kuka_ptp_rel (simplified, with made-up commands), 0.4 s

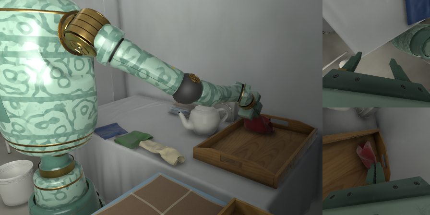R joints 50 37 -39 48 64 -33 -85, 697 -447 102, 78 0 -63, 63 -1 78, 3. L joints 32 97 -49 139 99 -83 26, 278 376 185, 1 0 -100, -71 -71 -1, 81. Torso joints 347. Base. Camera -332 -884 495, 68 66 -31, 69 -72 -5

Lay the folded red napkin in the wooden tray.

R: PTP_REL {A1 -1.44, A2 0.77, A3 0.02, A4 1.71, A5 -0.74, A6 -0.50, A7 1.68}
R: GRIP(6.2)
